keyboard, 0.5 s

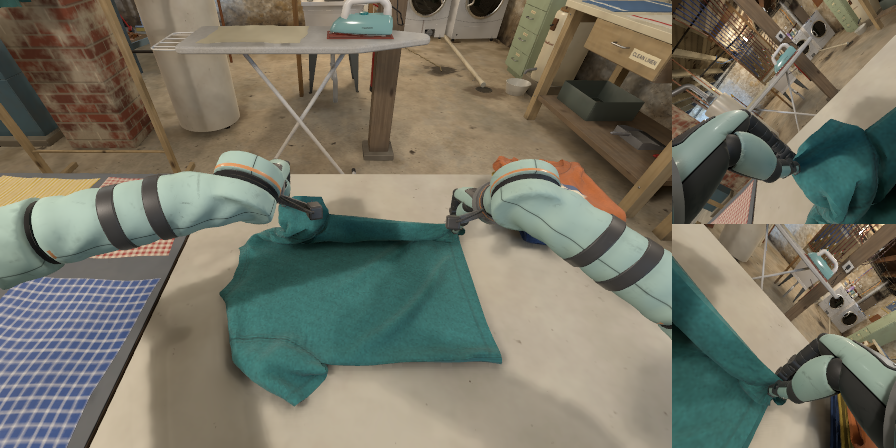R 224 412 422, 0 99 11, 0 -11 99, 0, tips 12 33 105, 17 43 106, 3 40 106. L -91 353 433, 0 94 33, 0 33 -94, 0, tips 11 -32 105, 14 -43 106, 4 -41 105. Base. Head 0 28. Camera 452, 0 69 72, 100 0 0

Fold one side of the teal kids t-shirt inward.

R> d1 f1 w8 k1 L> f5 w24 k3
